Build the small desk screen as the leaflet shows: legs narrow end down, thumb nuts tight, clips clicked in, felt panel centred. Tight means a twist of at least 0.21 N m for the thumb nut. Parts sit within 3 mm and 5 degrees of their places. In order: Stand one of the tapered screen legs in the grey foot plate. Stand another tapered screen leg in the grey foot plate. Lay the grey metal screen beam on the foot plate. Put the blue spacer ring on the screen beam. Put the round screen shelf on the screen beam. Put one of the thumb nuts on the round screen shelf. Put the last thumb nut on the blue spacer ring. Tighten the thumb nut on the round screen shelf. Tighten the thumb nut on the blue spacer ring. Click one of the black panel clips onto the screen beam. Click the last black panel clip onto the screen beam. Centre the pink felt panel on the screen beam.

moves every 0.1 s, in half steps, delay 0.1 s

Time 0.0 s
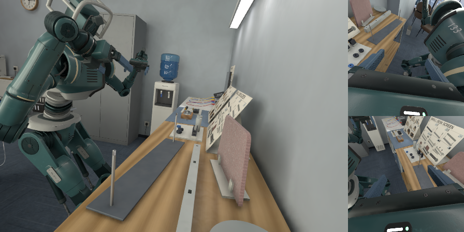C513 R450507426544544579590485459110e391549378 L441511549498545411400495499110e406547624

hold
B500499500
B501496499
B501492498
B502487496
B502483495
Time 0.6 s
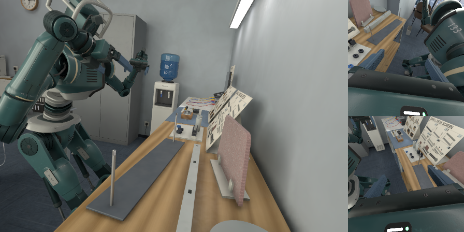C513 R450507424544544578590485459110e391549376 L441511548498545411400495499110e407547622

B503479494
B504476494
B504472493
B504469492
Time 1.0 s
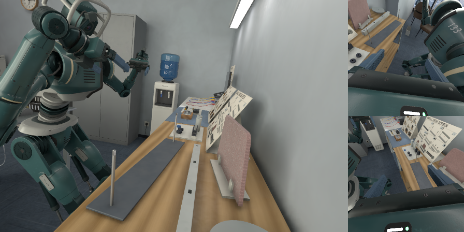C513 R449507415545544578589484457110e390549367 L443511538497545411400495501110e409547613

B505467491
B505465490
B505464490
B505462489
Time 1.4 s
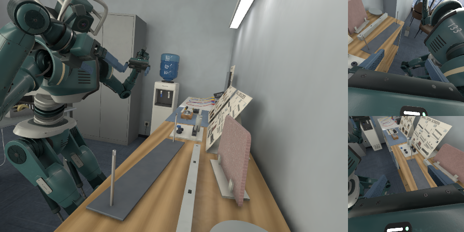C513 R449507396547544576588485454110e387549349 L446511520494545411400495504110e415547594

B506461489
B506461489
B506461490
B505461490
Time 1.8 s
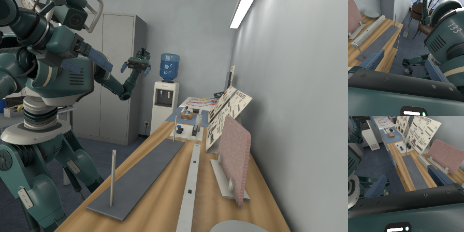C513 R447507380550544575586485452110e384549336 L448511503492545411400495507110e418547580

B505462490
B505464490
B505466490
B505469491
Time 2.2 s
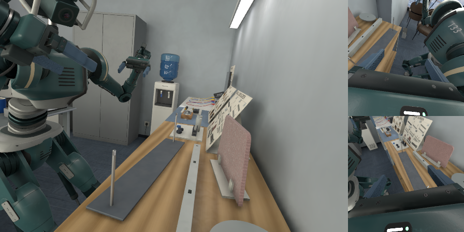C513 R445507361552544573585485449110e381549320 L449511485489545411401495510110e422547563

B504471492
B504474493
B503478494
B503482495
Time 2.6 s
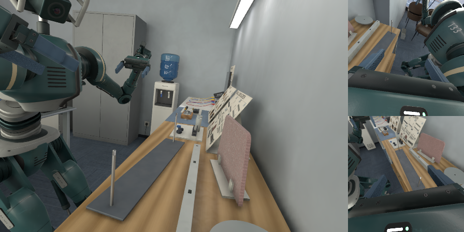C513 R443507347554544572584485447110e378549307 L450511471487545412401495512110e425547549

B502486496
B501489497
B501494498
hold
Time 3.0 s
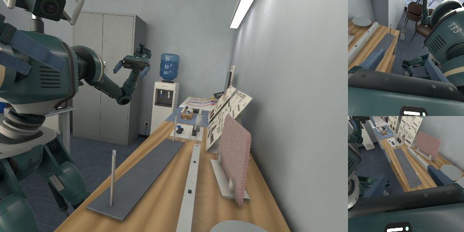C513 R441507339554544571583485446110e376549300 L450511463486545412401495514110e426547541

hold
hold
hold
hold
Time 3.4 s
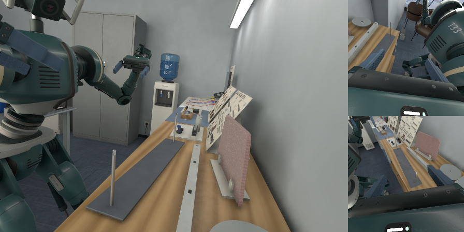C513 R441507339555544571583485446110e376549300 L450511463486545412401495514110e427547541

hold
L513504511500490500460
L528510523503480499460
L545518540503470499460
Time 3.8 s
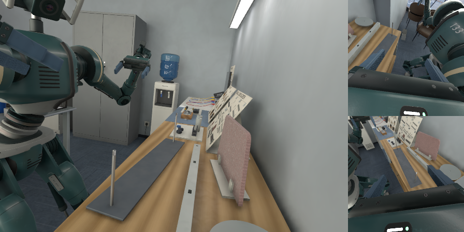C513 R442507339555544571583485446110e376549300 L452512464490545411401495509104e426548541

L559524554503464499460
L566528563503462499464
L567528566504462500500
L567530566504460500500
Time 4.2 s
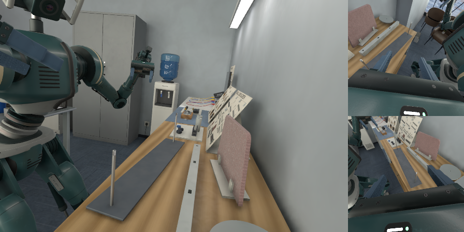C513 R442507339555544571583485446110e376549300 L465517476513547413401496483068e420553540

L567530566504460500500
L567532566504460500500
L567532567504460500500
L566532569504462501500
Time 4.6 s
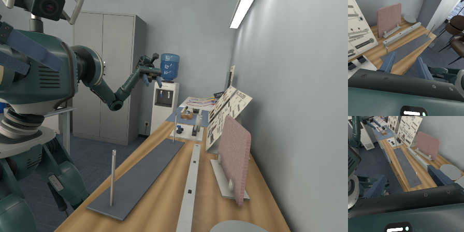C513 R442507339555544571583485446110e376549300 L479523490537549421410497456054e415556539

L568534570504460501500
L568536570504460501500
L569538573504460501500
L570542577504460501500
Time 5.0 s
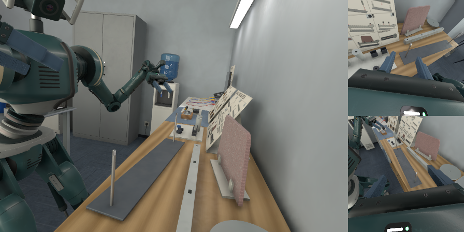C513 R441507339555544571583485446110e376549300 L495532507559552438429497430054e412558538

L573544580504460501500
L574546583504462501500
L574546581504464501500
L574548581504466501500
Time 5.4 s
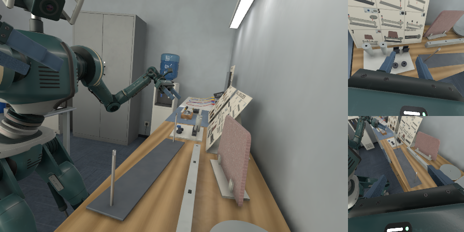C513 R442507339555544571583485446110e376549300 L508541522571554455447498415054e412559538

L574548581504468501500
L573548580502468501500e529494498
L570546577501468503500e534494495
L558538562501472503500e530494494
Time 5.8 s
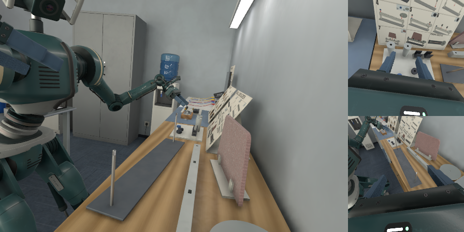C513 R441507339555544571583485446110e376549300 L523551539578556473468499405054e416557538

L544528542502476501500
L533526521502484501500
L526524503
L518516498
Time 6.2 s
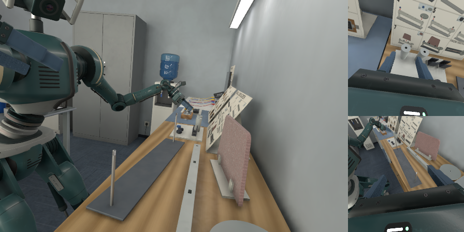C513 R441507339555544571583485446110e376549300 L532558547580558485482500402054e421556537

L510510497
hold
hold
hold
L511516498
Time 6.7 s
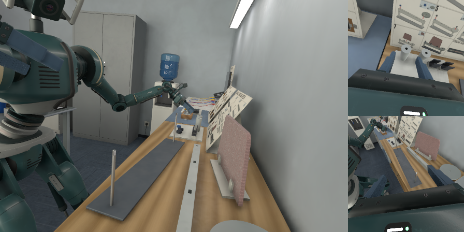C513 R442507339555544571583485446110e376549300 L533560546580558485482500402054e422556536

L523532496
L530540494
L533538493
L533534493
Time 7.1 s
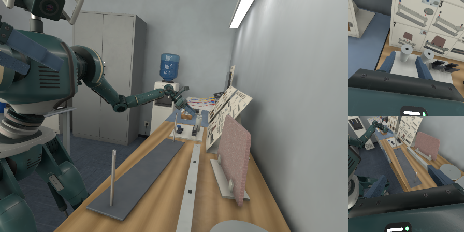C513 R442507339555544571583485446110e376549300 L537565545580558485482500402054e425557535

L532530495
L527524495
L523516496
L516510497
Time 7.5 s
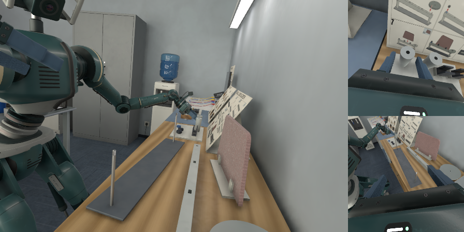C513 R442507339555544571583485446110e376549300 L544572544580558485482500402054e430557532

L509506499
hold
hold
L500500500500500500493
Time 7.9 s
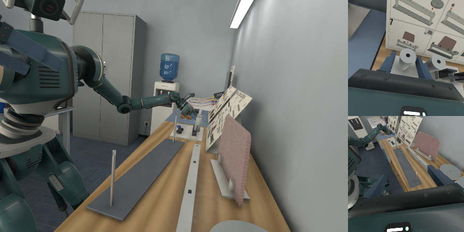C513 R442507339555544571583485446110e376549300 L546573544580558485482500402054e432557531

hold
L500500500500500500493
L500500500500500500493
L500500500500500500493
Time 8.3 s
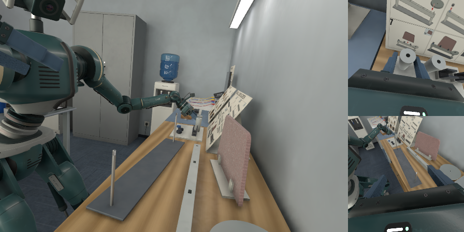C513 R442507339555544571583485446110e376549300 L546573544580558485482500402044e432557531

L500500500500500500493
L500500500500500500493
L498500499500500500493
hold
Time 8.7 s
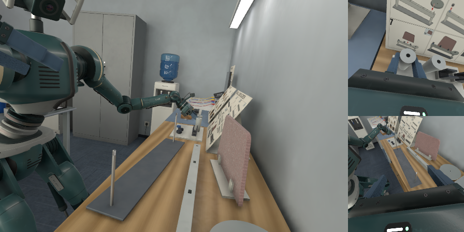C513 R442507339555544571583485446110e376549300 L546573544580558485482500402033e432557531

L500500500500500500493
L500500500500500500504
hold
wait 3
L500480500e504498500
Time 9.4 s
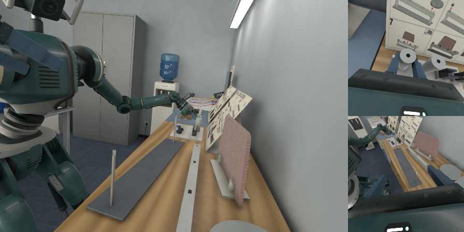C513 R442507339555544571583485446110e376549300 L546573544580558485482500402032e432557531

L500458500e507492503
L500438500
L497430497501504498500
L492416480501508498500
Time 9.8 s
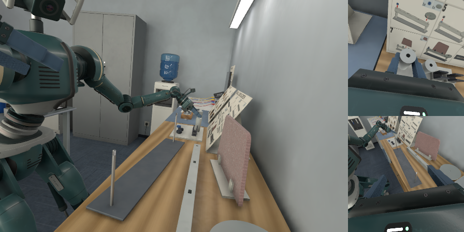C513 R442507339555544571583485446110e376549300 L546564544580558485482500402032e433555531

L485406465500512500500
L479404447500514500500e510476512
L474412439500516500500e510480508
L471418429498518499500e511482506
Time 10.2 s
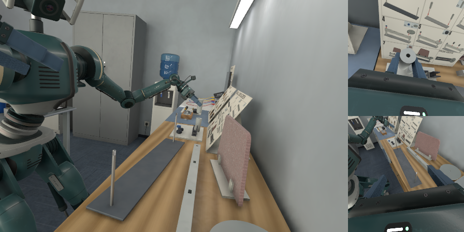C513 R442507339555544571583485446110e376549300 L543545535579557479473501404032e435550535

L468422424498518499500e511482504
L467428417500518500500e515484501
L464436412500518500500
L463442410500518500500
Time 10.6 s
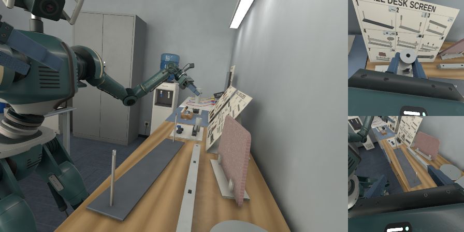C513 R442507339555544571583485446110e376549300 L536529519576557469462500408032e437546536

L462446407500518500500
L461452404500518500500e524490488
L458456401500520500500e528492483
L458464399500520500500e531490480
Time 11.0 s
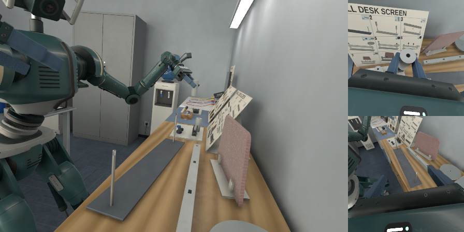C513 R442507339555544571583485446110e376549300 L528518499571557459450501413032e441543535

L458468399500518500500e532492478
L459472397498518499500e534494472
L459478397498518499500e535494468
L458482395499520502500e537494465
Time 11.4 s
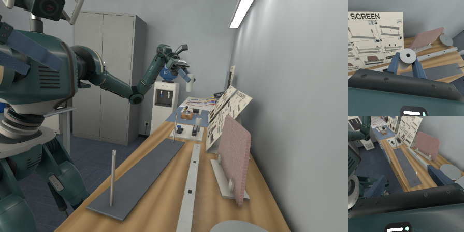C513 R442507339555544571583485446110e376549300 L519512477565557450439500421032e447542530

L458486395500518500500e539494459
L458490395500518500500e538498454
L459496393500518500500
L461498394500518500500
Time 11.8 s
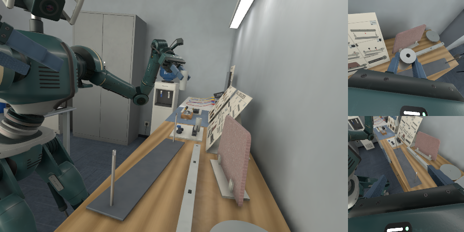C513 R442507339555544571583485446110e376549300 L510509455558558442429500430032e455541522

L459502393498516499500
L460504395498516499500
L461508394500516500500e530504432
L462510394500516500500
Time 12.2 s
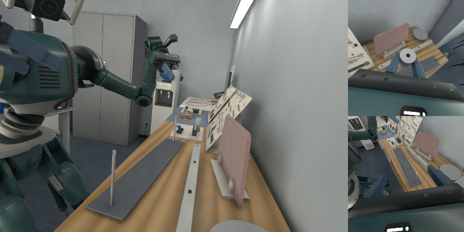C513 R442507339555544571583485446110e376549300 L501510432551557435421500439032e462540510

L461514394500516500500
L462516394500516500500
L462518394499516502500
L464520395497514501500e508508426
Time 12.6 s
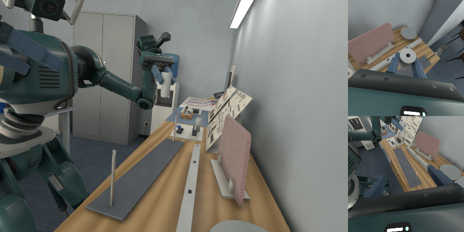C513 R442507339555544571583485446110e376549300 L492514406541558430414500449032e468540492

L464522397498514499500e503510424
L464522395500514500500
L466524396500514500500
L468526396500514500500
